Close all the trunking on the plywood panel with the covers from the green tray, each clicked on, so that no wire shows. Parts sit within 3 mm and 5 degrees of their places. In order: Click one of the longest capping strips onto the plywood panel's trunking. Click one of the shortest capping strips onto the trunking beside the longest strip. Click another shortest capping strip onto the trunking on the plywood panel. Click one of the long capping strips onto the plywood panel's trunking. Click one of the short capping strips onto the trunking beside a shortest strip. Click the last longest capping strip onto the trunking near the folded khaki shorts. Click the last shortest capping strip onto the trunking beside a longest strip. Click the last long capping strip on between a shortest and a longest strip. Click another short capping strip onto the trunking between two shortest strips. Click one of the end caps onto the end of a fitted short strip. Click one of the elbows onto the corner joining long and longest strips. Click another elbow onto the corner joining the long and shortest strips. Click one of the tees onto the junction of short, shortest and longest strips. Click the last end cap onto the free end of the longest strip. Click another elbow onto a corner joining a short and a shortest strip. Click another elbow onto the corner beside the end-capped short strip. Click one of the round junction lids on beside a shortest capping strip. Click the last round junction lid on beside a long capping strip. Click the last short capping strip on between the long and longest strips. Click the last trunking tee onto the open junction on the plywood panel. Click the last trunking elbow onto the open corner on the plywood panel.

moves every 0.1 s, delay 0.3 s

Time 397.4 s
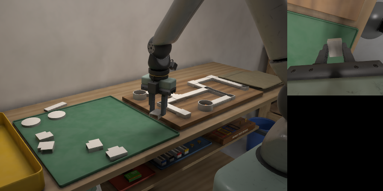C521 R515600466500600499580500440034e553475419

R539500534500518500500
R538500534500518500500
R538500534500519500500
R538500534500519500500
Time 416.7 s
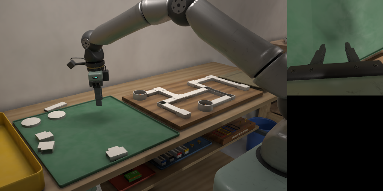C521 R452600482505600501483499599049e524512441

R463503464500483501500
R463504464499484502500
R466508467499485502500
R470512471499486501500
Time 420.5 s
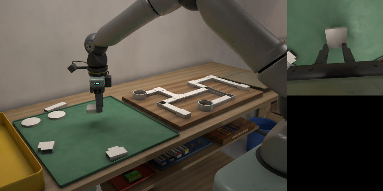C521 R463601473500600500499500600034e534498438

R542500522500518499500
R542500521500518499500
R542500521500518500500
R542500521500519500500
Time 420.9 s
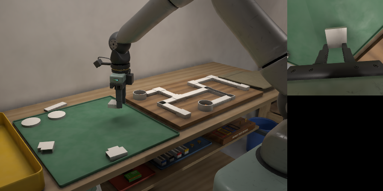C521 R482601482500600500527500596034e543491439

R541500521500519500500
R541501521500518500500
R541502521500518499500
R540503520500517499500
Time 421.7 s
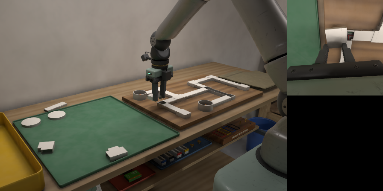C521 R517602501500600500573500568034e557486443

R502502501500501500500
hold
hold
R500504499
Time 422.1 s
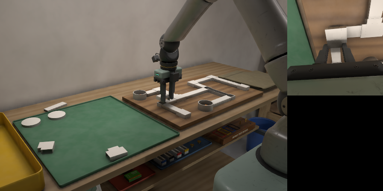C521 R522604503500600500578500563034e558487445

R500508499500501500500
R500510499
R500510500
R500510500
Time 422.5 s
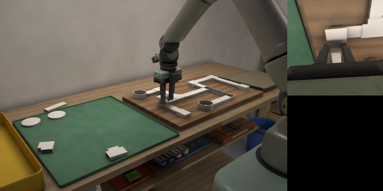C521 R522606503500600500578500562034e558487445

R500510500
R500507500
hold
hold
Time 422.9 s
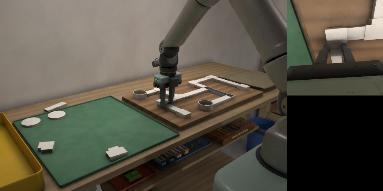C521 R522610503500600500578500562034e557489447

R500501500499500500510
R500499500499500500508
R500491500
R498484501
R491488511
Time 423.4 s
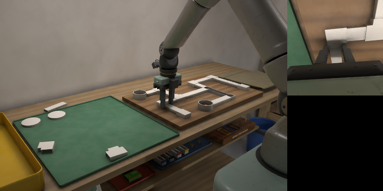C521 R522611503500600499578501562044e557490448

R485497520500500499472
R488506515
R496510505501500500500
R500515501
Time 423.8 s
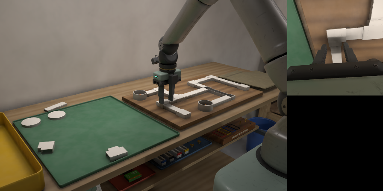C521 R519606506500600499578501562027e556491448

R500518500
R500519500
hold
R500518500
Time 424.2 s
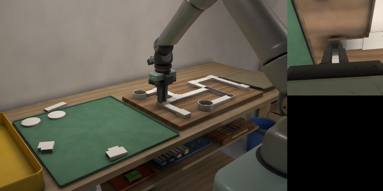C521 R517609508500600500578500562014e554493450

hold
R500515500
R497499499
R490482498500499501500
R472475496503498503500
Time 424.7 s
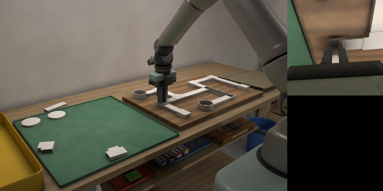C521 R517609508500600500578500562014e554493450

R457481493505497504540
R448492492505496504540
R447496492505496504540
R448498492505497504532
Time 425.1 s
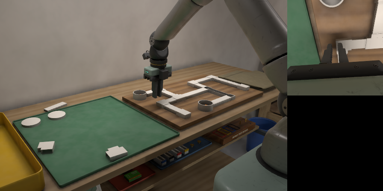C521 R506601507497600503577500564020e552490445

R447499492505497505500
R447500492505496505500
R447500492505496505500
R447501492505496505500
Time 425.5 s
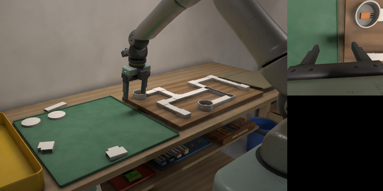C521 R483600503490599510573500568082e543494442

R447500492505496505500
R447500492505497505500
R447500492505497506500
R447501492505496506500
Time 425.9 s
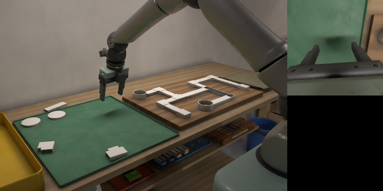C521 R460600499483597517569500573082e532501440

R447501492505496506500
R447503492505496505500
R448505493505497505500
R450509493504497506500
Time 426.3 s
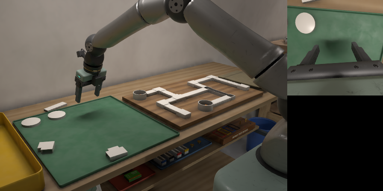C521 R436600495474594522565500576082e522511437

R456512493503497505500
R470515496503498504500
R485515498
R495509500
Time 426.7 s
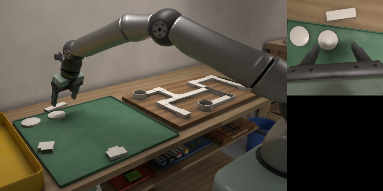C521 R415604492466590526561500579082e511528435

hold
hold
hold
R500509500500499500500
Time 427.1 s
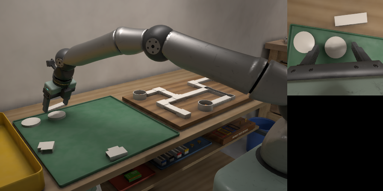C521 R411608492464589528561500580082e509534434

R500518500
R500521500
R500515500
R500508500
hold
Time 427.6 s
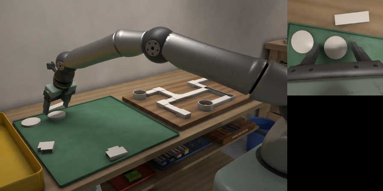C521 R411613492464589527560500580082e509537435

R500500500
R500500500500500500476
hold
hold
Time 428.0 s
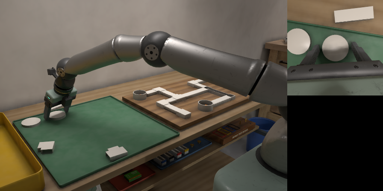C521 R411616492464589527560500580082e508538435

hold
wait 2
R501488500
R504476502
R515468508500501500500
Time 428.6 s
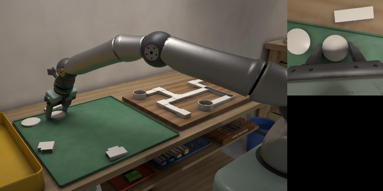C521 R410616492464589527560500580067e508538435

R528469514500503500500
R539474519500504500500
R544484521500504500500
R546492523499504500500
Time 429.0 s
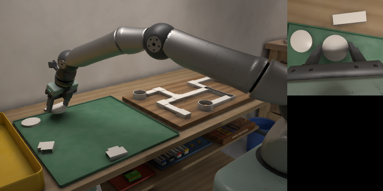C521 R415606494464589528561500579067e513525436

R547496523499504500500
R547498523500504500500
R547500523500504499500
R547500523500504499500
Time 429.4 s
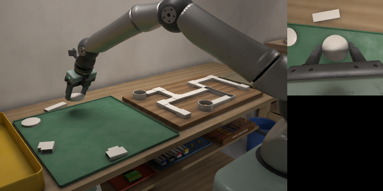C521 R434599504465589530566501575067e524510439

R547500523500504500500
R547500523500504500500
R547500523500504500500
R547500523500504500500
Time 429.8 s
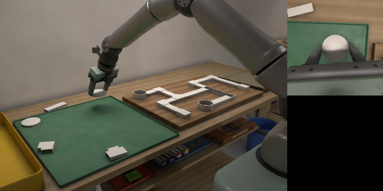C521 R455599514467589532570500571067e535502444

R547501523500504499500
R544502522500504500500
R541503520500503500500
R531504515500503500500
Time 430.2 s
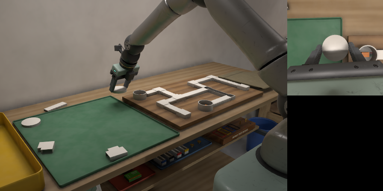C521 R476599524469589534574500567067e546497449

R519504510
R509503504
R503501501
hold
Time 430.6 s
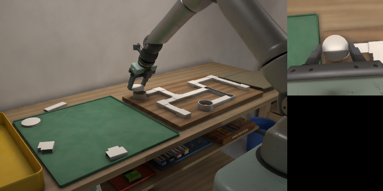C521 R491601532471589535577500563067e553496453

hold
R501504499500501500500
R501508498
R500510499
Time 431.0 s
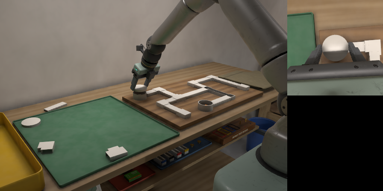C521 R493601532471589535577500563067e553496453

R500511500
R500513500
R500514500
R500516500
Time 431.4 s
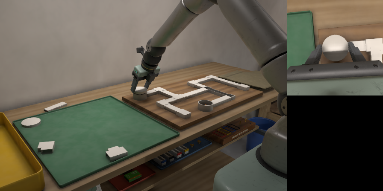C521 R493605532471589536578500563067e552498454

R500521500
R500522500
hold
hold
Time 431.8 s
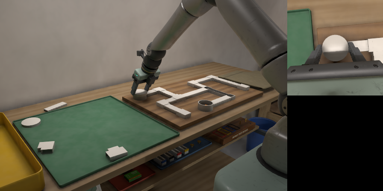C521 R493607532470588537578500563067e552498454

R500511500
R500501500
R500499500
R500498500
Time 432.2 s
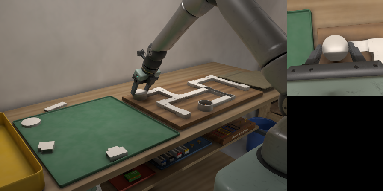C521 R493607532470588537578500563067e552498454

hold
hold
R500498500500500500511
hold
hold
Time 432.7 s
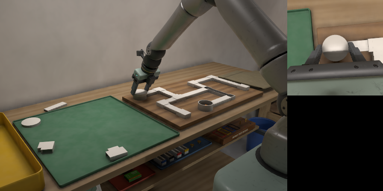C521 R493607532471589536578500563067e552498454

hold
R500495499
R499484499
R487479493500498500500
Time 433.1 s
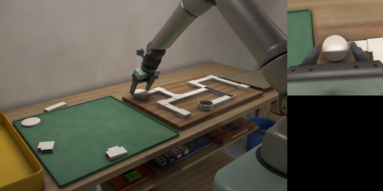C521 R493606532471589536578500562078e552498454

R469485484500495500500
R456492477501493501500
R453497475501493501500
R453499475501493501500
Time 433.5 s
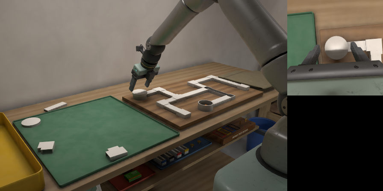C521 R489600530470589535577500564078e551495450

R453500475501493501500
R453500474501493501500
R453501474501493501500
R453501475501493501500
